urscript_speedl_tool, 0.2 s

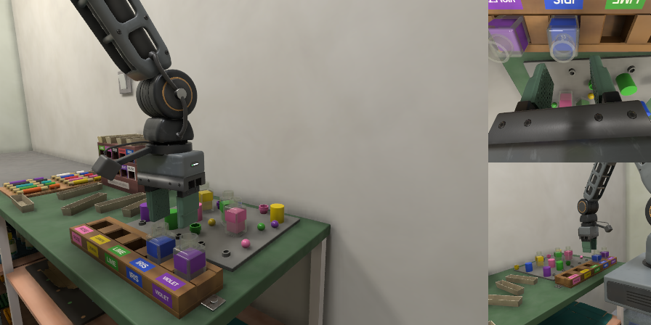R -116 161 429, 0 100 0, -88 0 47, 49. Base. Camera 250, 0 18 98, 100 1 0

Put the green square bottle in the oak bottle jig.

speedl(in_tool([-0.147, -0.001, -0.039, 0.00, 0.00, -0.65]), a=5)
rq_move(122)
set_base([0.000, 0.000, 0.00])
